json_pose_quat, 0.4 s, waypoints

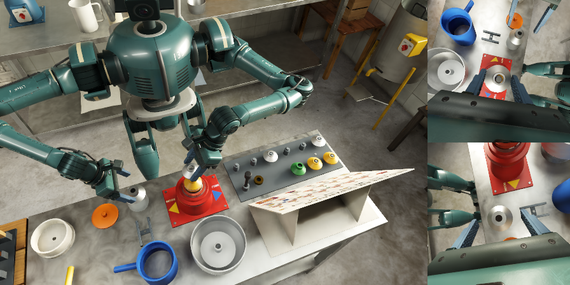R 347 -201 120, 1 49 -87, 100 0 0, 92. L 408 0 211, 0 -49 -87, -100 0 0, 54. Base. Camera 844 -93 926, -57 21 -80, 35 94 1
{"right": {"position": [0.347, -0.201, 0.120], "rotation": [0.179, -0.685, -0.682, -0.183], "gripper": 0.092}, "left": {"position": [0.408, 0.000, 0.211], "rotation": [0.181, 0.684, -0.683, 0.178], "gripper": 0.054}, "base": [0.000, 0.000, 0.000]}

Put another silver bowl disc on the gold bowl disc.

{"right": {"rotation": [0.183, -0.682, -0.684, -0.181]}, "left": {"position": [0.408, 0.000, 0.159], "rotation": [0.178, 0.684, -0.684, 0.182], "gripper": 0.045}}
